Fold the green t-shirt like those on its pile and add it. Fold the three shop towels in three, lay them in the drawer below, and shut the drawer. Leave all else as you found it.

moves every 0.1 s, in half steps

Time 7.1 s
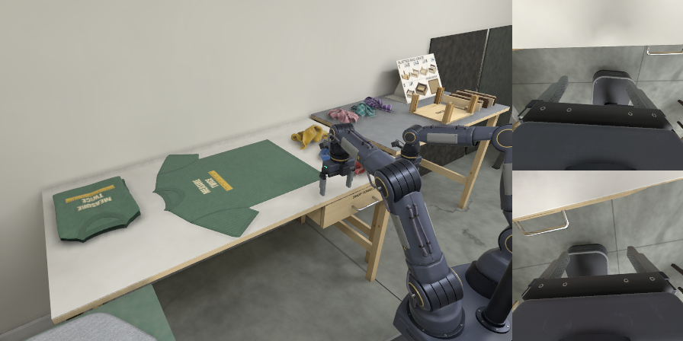C530 R655696546500600500590500543110e708618491 L571673503500600500590500543110e590615426

R501498498 L501498498
R501496498 L501496498
R501490498e499492502 L501490498e500492503
R501480498e499482502 L501480498e499480502
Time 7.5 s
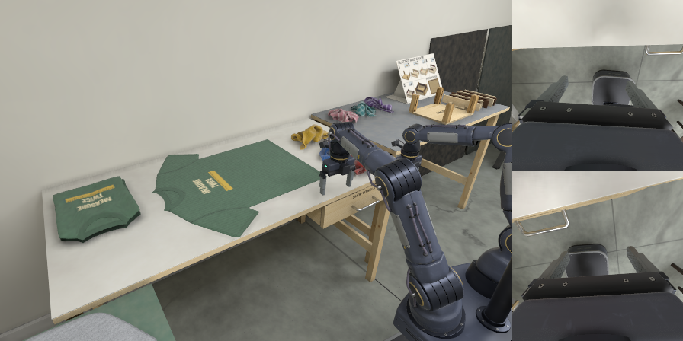C530 R655694546500600500590500543110e708617491 L571672503500600500590500543110e590614426

R501470498e499472502 L501472498e499472502
R501464498e499466502 L500464497e499466502
R498456499e499462502 L501456498e500462503
R498448499e500458500 L501448498e500460503
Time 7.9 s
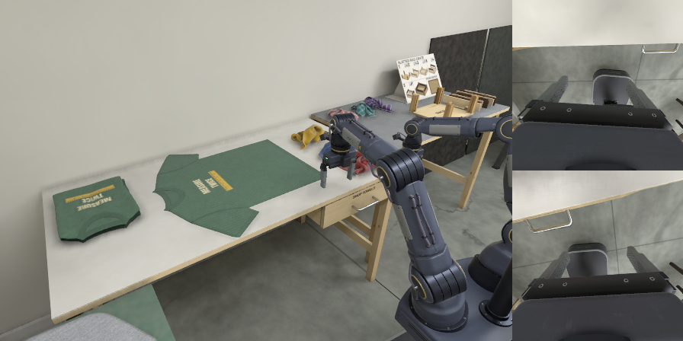C530 R655686546500600500590500543110e708610491 L571663503500600500590500543110e590607426

R501450498e500458500 L501450498e500460503
R501452498e500458500 L501454498e500460503
R501458498e499460502 L501458498e500460503
R501460498e499460502 L501458498e500460503
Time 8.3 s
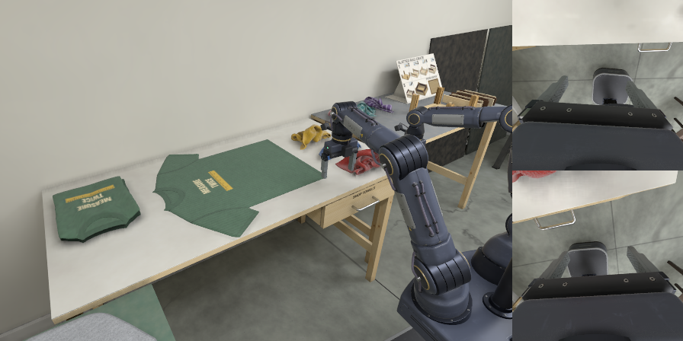C530 R655676546500600500590500543110e708600490 L571653503500600500590500543110e590598426

R501460498e499460502 L501460498e499460502
R501458498e499460502 L501458498e499460502
R501456498e499460502 L500456497e500460503
R501458498e499460502 L501456498e500460503
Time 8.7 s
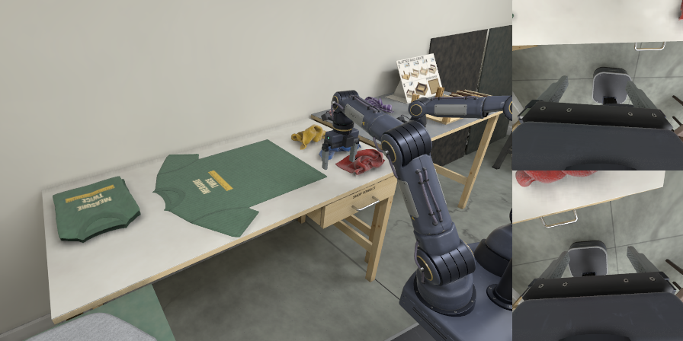C530 R655666546500600500590500543110e708591491 L571644503500600500590500543110e590589426

R501462498e499460502 L501460498e499460502
R501458498e499458502 L501458498e499458502
R501454498e499458502 L501456498e500458503
R500458497e499460502 L501460498e500460503
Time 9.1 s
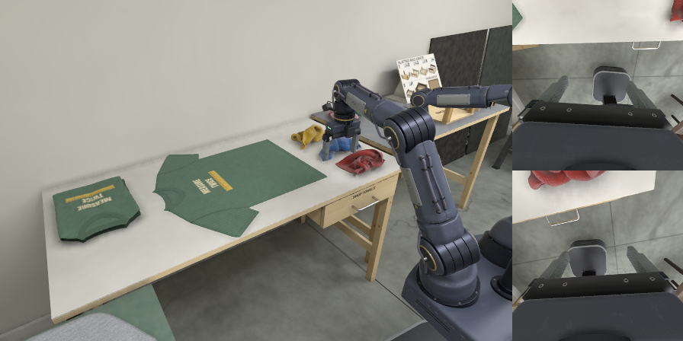C530 R655657546500600500590500543110e708582491 L571635503500600500590500543110e590580426

R500458497e499460502 L501458498e500460503
R501458498e499460502 L500456497e499460502
R501460498e499460502 L501458498e499460502
R501458498e499460502 L501458498e500460503
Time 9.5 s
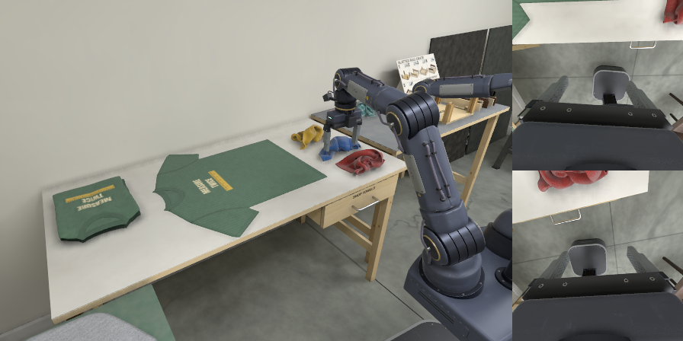C530 R655649546500600500590500543110e708573491 L571626503500600500590500543110e590571426

R501458498e499460502 L501458498e500460503
R501456498e499460502 L501458498e499460502
R501458498e499460502 L501458498e499460502
R501458498e499460502 L501458498e500460503
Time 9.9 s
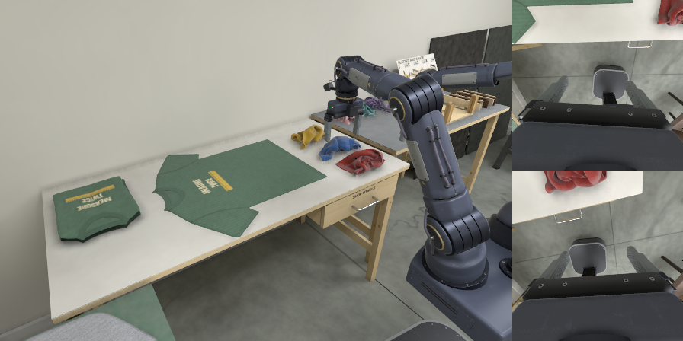C530 R655640546500600500590500543110e708564491 L571617503500600500590500543110e590562426

R501460498e497460500 L501458498e500460503
R501460498e499460502 L501460498e499460502
R500466497e498460503 L501466496e499460502
R501474498e498466503 L501474496e499464502
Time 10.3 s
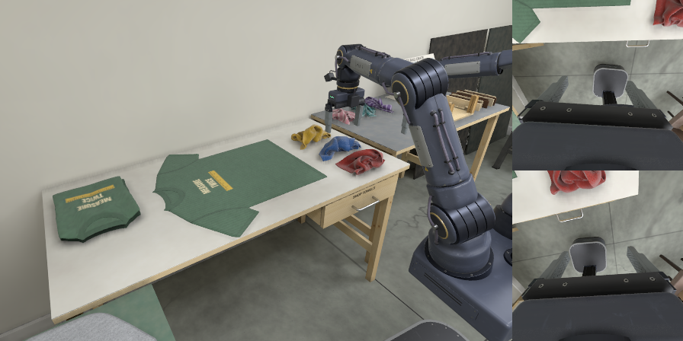C530 R655632546500600500590500543110e708555491 L571610503500600500590500543110e590553426

R501484498e498480503 L501484498e499480502
R501492498
hold
hold
hold
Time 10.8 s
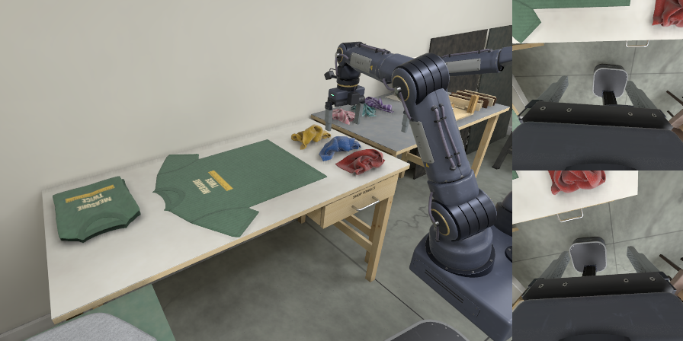C530 R655631546500600500590500543110e707553491 L571609503500600500590500543110e590550426

hold
hold
B502504500
B505510501
B509517502
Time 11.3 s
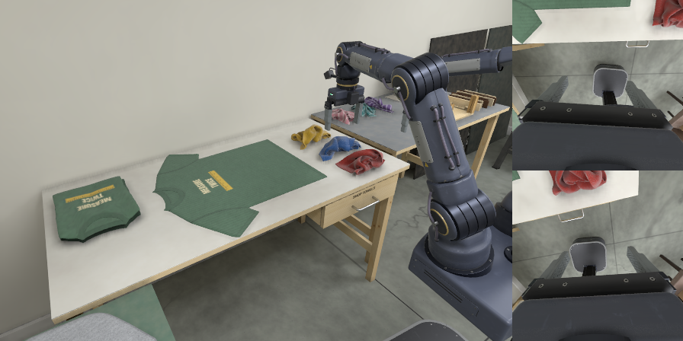C530 R653631546500600500590500543110e705553491 L570608503500600500590500543110e588550426

B513524504
B517531504
B520538505
B523544506
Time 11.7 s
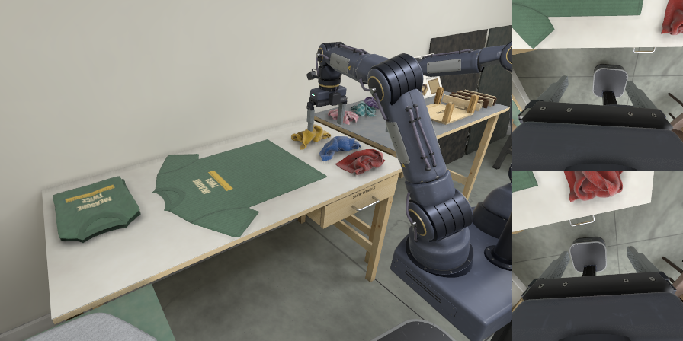C530 R637631547500600500590500544110e689553492 L553608502500600500590500545110e572550426

B524547506
B527552506
B529555507
B531560508
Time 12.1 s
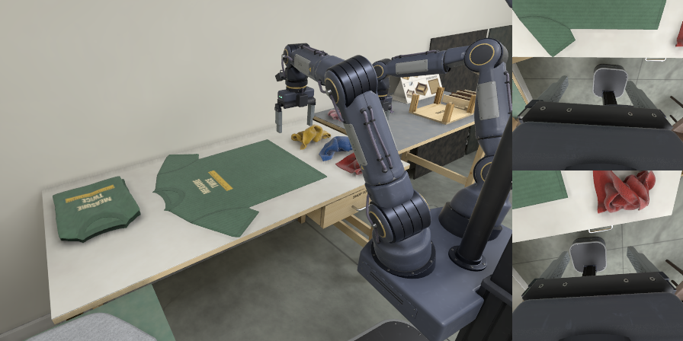C530 R609631547500600500589500546110e662553493 L527608501500600500589500546110e547550425

B531560508
B533562508
B533563508
B532563508
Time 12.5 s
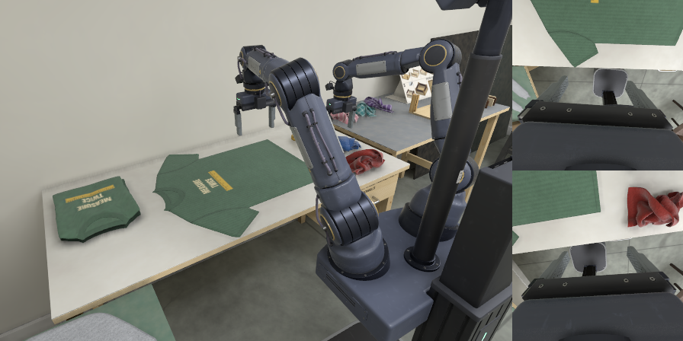C530 R575631546500600500588500548110e630553494 L493609498500600500588500548110e516550423

B532562508
B531559508
B530556508
B527552507
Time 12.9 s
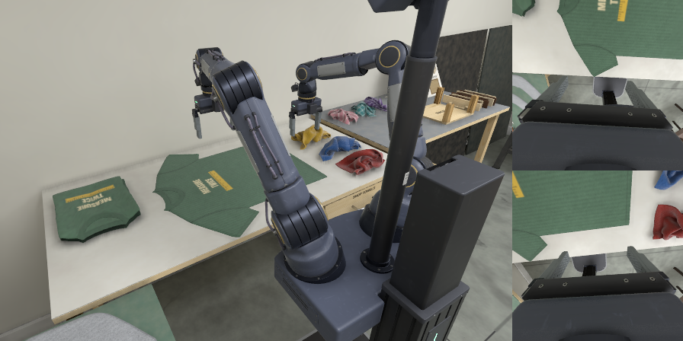C530 R542631544500600500586500550110e599553494 L462609494500600500586500551110e487550420

B526549506
B522542505
B519537505
B516530504
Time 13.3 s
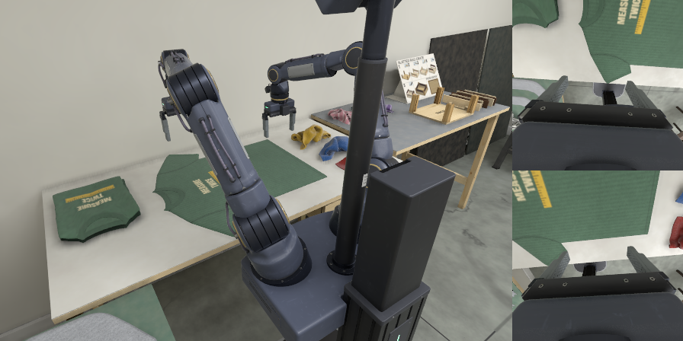C530 R520631543500600500586500551110e576553493 L441609492500600500586500552110e465550417

B513525503
B509518502
B505510502
hold
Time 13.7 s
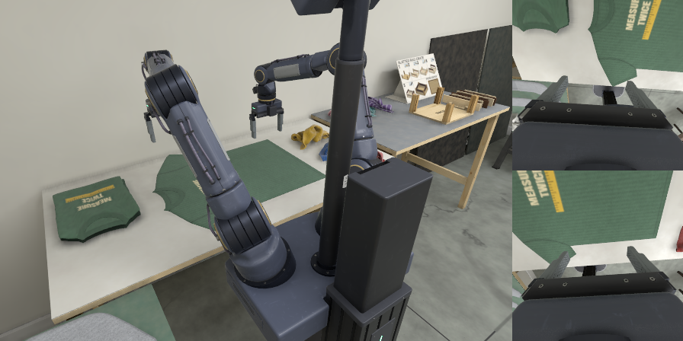C530 R508631542500600500585500552110e566553492 L429609490500600500585500553110e456550416

hold
hold
hold
hold
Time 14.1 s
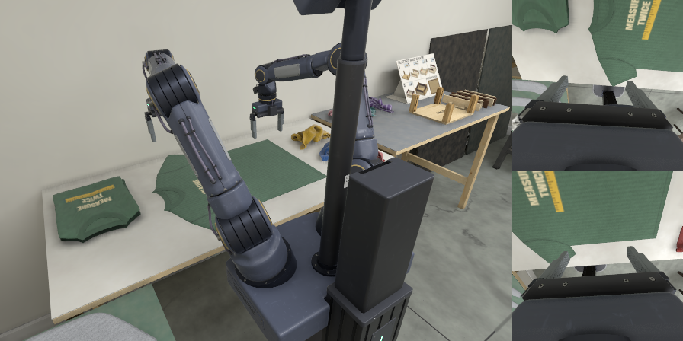C530 R508631542500600500585500552110e566553493 L430608490500600500585500553110e456550416

R501498498
hold
hold
hold
R508502503500494500500 L501504498500494500500
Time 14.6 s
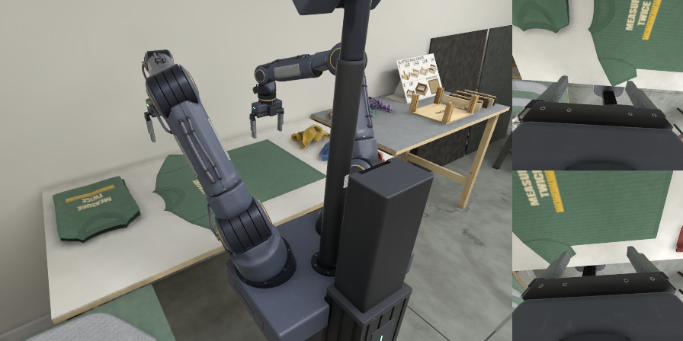C530 R508631542500600500585500553110e566553493 L429609490500600500585500553110e456550416

R515508509500486500496 L500508500500486500496
R520510513500482500500 L499512502500482500500
R523510513500480500493 L499514502500480500493
R525512514500478500500 L500514500500478500500
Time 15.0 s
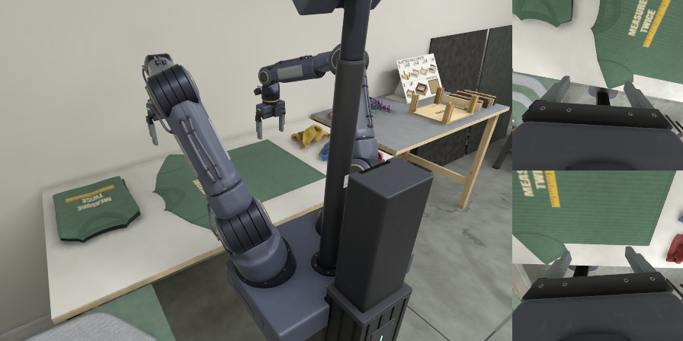C530 R512633545500600500576500564103e568553494 L429612491500600500576500565103e456550417

R525514517500476500496 L502516501500476500496
R526516518500474500500 L500518503500474500500
R530516521500472500496 L499518502500472500496
R531516522500470500500 L499518502502470501500
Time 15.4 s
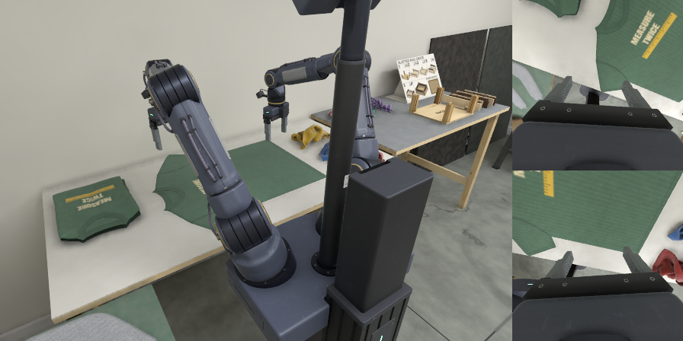C530 R517637550500600500564500577095e570555496 L429615491500600499564500577095e456551418

R533518523502470501496 L499520502502470501496
R534518521502468501500 L498522503500468500500
R536518523500466500496 L498524503500466500496
R534520524500466500500 L499524504500468500500
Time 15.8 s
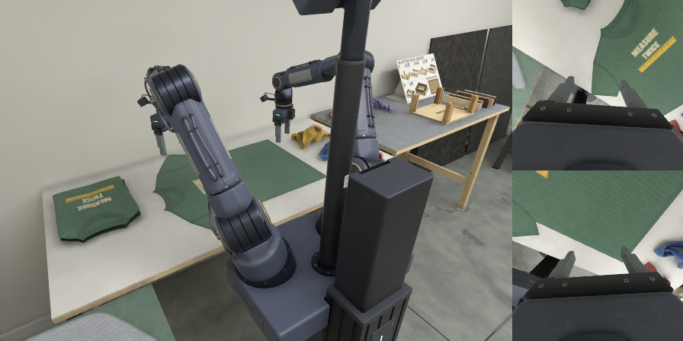C530 R525641556500600500540500591087e574556499 L428621492500600500540500592087e456551420

R536522525500466500496 L499524502500466500496
R537520527500466500500 L499524502500464500500
R537520527500464500496 L498524503500464500496
R536520525500464500500 L498524503500466500500
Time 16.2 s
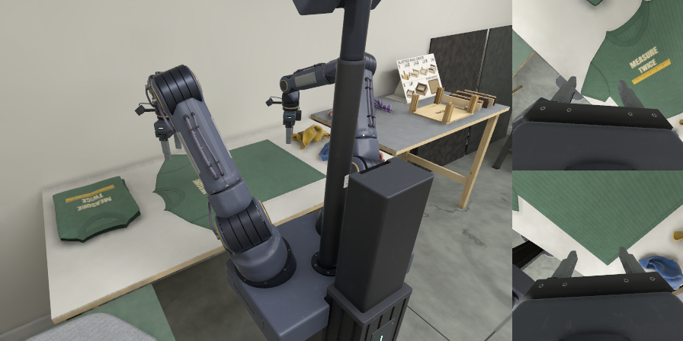C530 R533646562500600499514501599079e577559503 L427627494500600500514500599079e457552422

R537520524503466500496 L498524503500466500496
R536520523502466501500 L498522503502466501500
R533518523500466500496 L499522502502468501496
R534520524500468500500 L499524502500468500500
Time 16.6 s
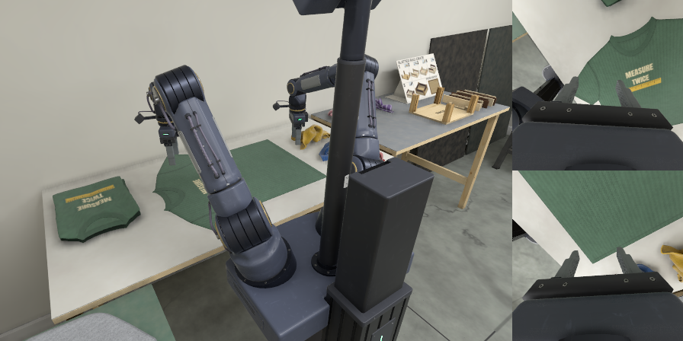C530 R541651568500600500489500599071e580562506 L427632494500600500489500599071e457552425

R533520523500470500496 L498522503500468500496
R530516521500470500500 L498520503500470500500
R528514519500472500500 L497518500500472500500
R526516518503474500500 L497518500500474500500
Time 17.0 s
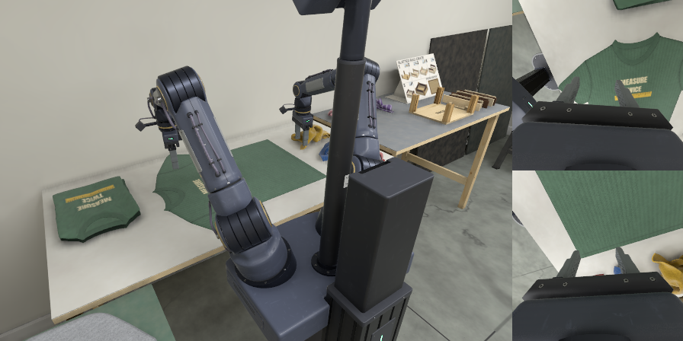C530 R547655573500600499467500594067e583566510 L426637495500600500467500594067e457553428

R526514518503474500495 L499518502500474500495
R523512516500478500500 L500516500500478500500
R520510513500480500500 L500514500502480501500
R519510512500482500500 L499512502502482501500
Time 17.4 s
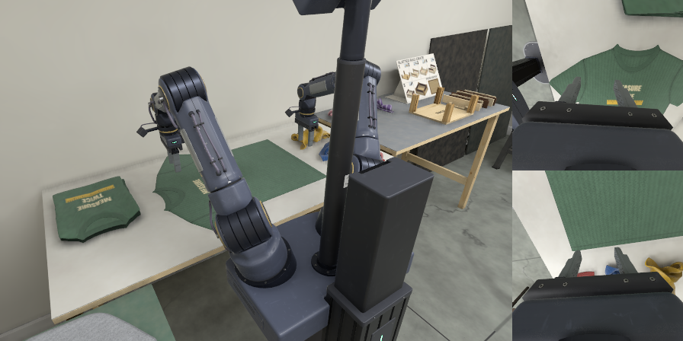C530 R552658577500600500451500587062e585568512 L426640496500600500451500587062e458554430

R515508509500484500500 L498508499501486498500
R509504505 L498504499501492498500
R503500500502496501497 L498502499500496500497
R501498498502500501497 L500500497500500500497
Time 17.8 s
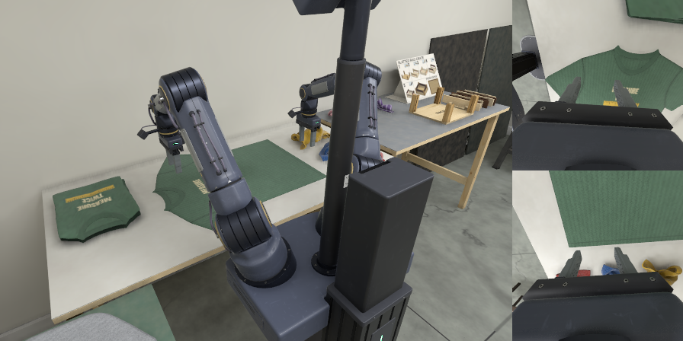C530 R554659578500600500446500584062e586570513 L426642496500600500446500584062e458555431

L500498497500500500497
R500498497 L500498497500500500497
R500498497500500500497 L501498498
R500498497500500500497
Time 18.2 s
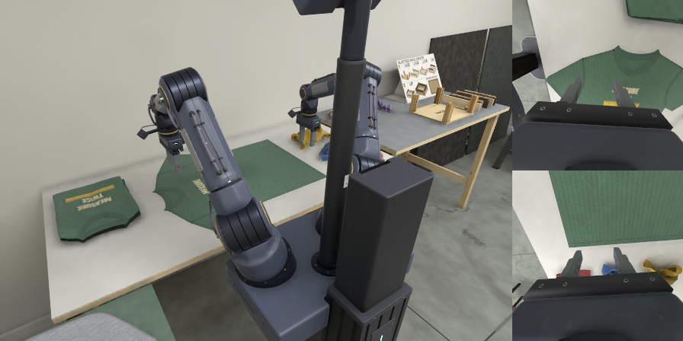C530 R554659578500600500447500585059e586570513 L426642496500600500447500585059e458555431

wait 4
R501496496 L499498494
hold
hold
R500498497
hold
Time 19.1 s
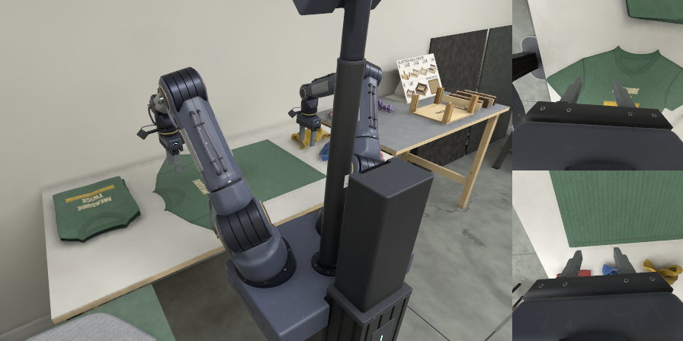C530 R554659578500600500447500585059e586570513 L425641496500600500447500585059e458554430

R500500497 L501502498
R500512500 L501520498
R503528502500500500497 L500544500500500500497
R505542504 L499564502
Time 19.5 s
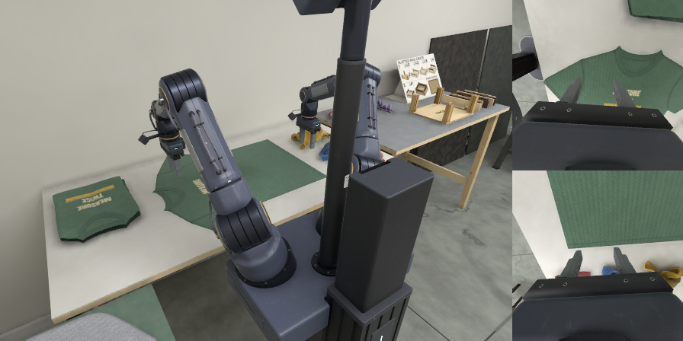C530 R554663579500600500447500585059e586571514 L426648496500600500447501585059e457556432

R505548506 L498576503
R505554506 L496584502
R507558508501500498497 L498590503502500501496
R508558506 L498592503
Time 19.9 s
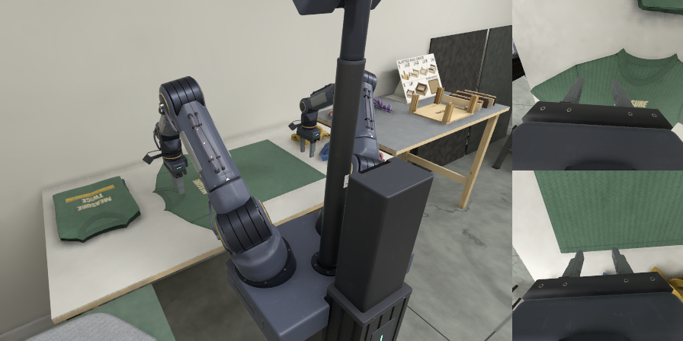C530 R555676581500600500447500585053e585577519 L425667498500600499447500585053e454562440

R506558505 L498592503
R505554506 L499586502
R505550506500500500497 L499578502500500500497
R505540504 L499566502
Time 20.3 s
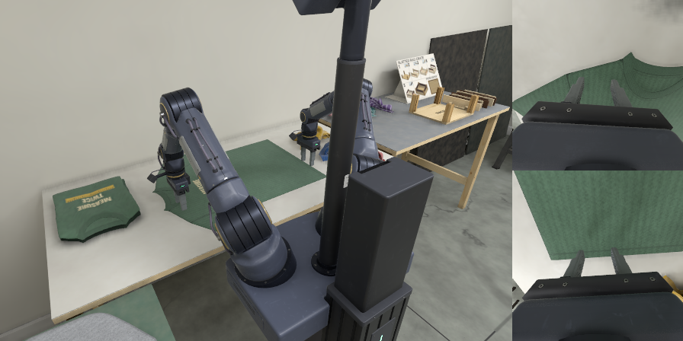C530 R556688582500600500447501585050e584584523 L424686498500600499447501585050e451571448

R503534502 L499554502
R502518501 L500528500
hold
R501496498 L500498497
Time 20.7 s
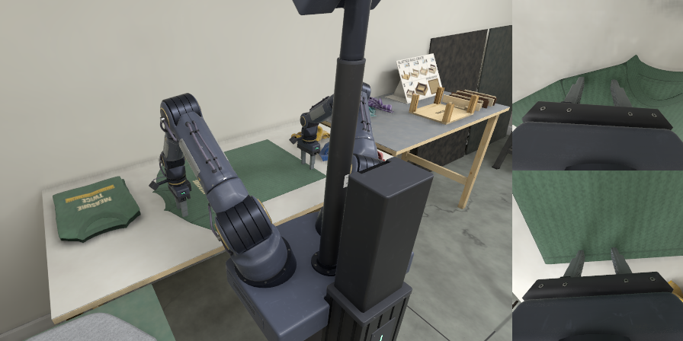C530 R557692583500600500447500585050e584587525 L424692499500600499447500585050e449575452

hold
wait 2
R500500497 L500500497
R500502497 L500502497
R501504496 L502506497
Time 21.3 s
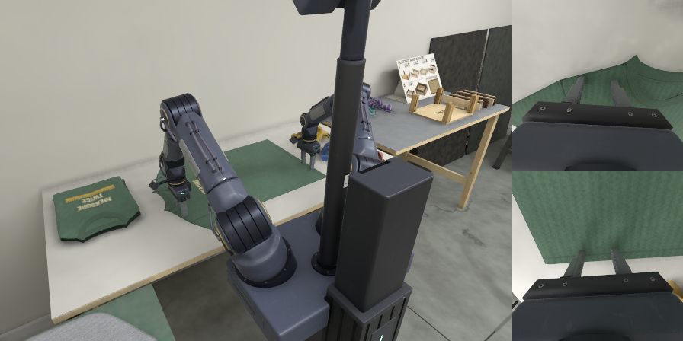C530 R557692583500600500447500585050e584587525 L424692499500600499447500585050e449575452

R501506496 L502506497
R501508496 L502506497
R501506496 L502508497
R501506496 L502508497
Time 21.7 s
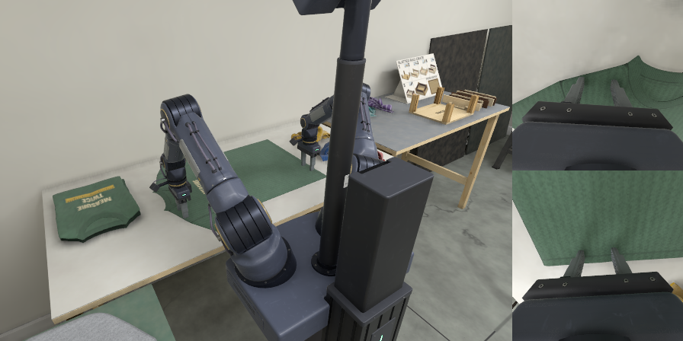C530 R557693583500600500447500585050e584588525 L425693499500600500447500585050e449576453

R502508494 L502508497
R502510494 L502510497
R502512494 L502512497
hold
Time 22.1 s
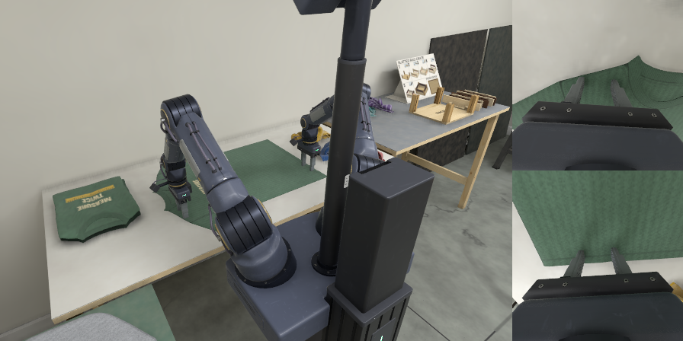C530 R557693583500600501447500585050e584588526 L424693499499600500447500585050e449576453

hold
R502508494500500500497 L502508497500500500497
R502504494500500500493 L502506497500500500493
L502504497
hold
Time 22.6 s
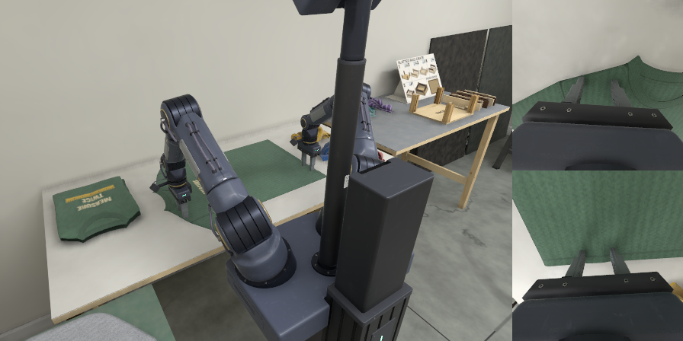C530 R557693582500600501447500585043e584587525 L425693499499600500447499585043e449576452

hold
R501504496499500502496 L502504497498500499496
hold
hold
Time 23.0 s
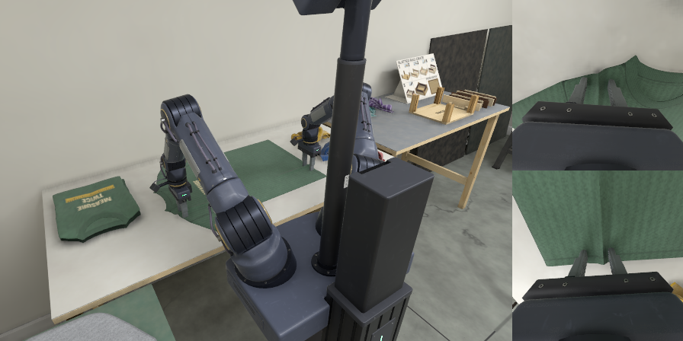C530 R557693582499600500447500585039e584587525 L425693499500600500447500585039e449576453

hold
R501504498500500500494 L502504497500500500494
hold
hold
L501504496
